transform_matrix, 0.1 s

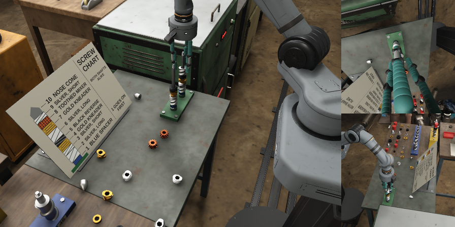R 522 -299 176, -1 0 -100, -91 -42 1, 47. Base. Camera 265 612 841, 23 -67 -70, -95 -32 -1
matrix: 0.421 -0.907 -0.008 0.522 -0.907 -0.421 0.002 -0.299 -0.006 0.006 -1.000 0.176; gripper: 0.047
base: 0.000 0.000 0.000

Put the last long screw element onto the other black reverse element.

matrix: 0.421 -0.907 -0.008 0.521 -0.907 -0.421 0.002 -0.299 -0.006 0.007 -1.000 0.212
